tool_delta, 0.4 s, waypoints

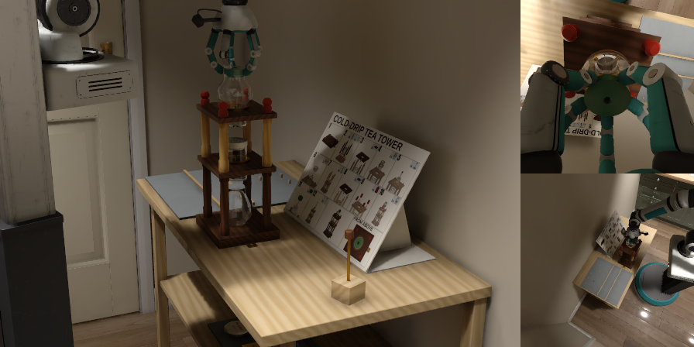R -59 299 1707, 0 100 0, 36 0 93, 50, tips 0 -33 145, 32 -10 145, 20 27 145, -19 26 145, -32 -11 145. Base. Camera 715, 0 31 95, 100 0 0

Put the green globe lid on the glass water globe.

R496500500500500500485t500513495i477512488m487478488r514479488l524510487 B500500500
